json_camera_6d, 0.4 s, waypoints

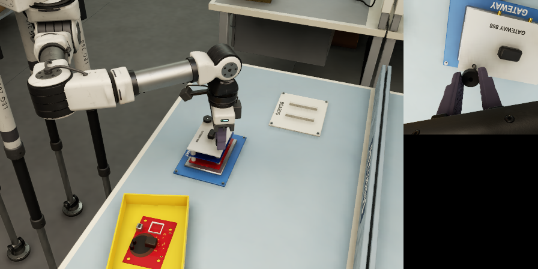R 46 16 1141, 0 77 63, -9 -63 77, 22. Base. Camera 837, 1 -77 -63
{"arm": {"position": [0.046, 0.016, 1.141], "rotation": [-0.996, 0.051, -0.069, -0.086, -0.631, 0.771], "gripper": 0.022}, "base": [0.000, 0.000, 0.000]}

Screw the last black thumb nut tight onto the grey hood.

{"arm": {"position": [0.043, 0.014, 1.148], "rotation": [-0.996, 0.053, -0.075, -0.091, -0.635, 0.767], "gripper": 0.000}, "base": [0.000, 0.000, 0.000]}
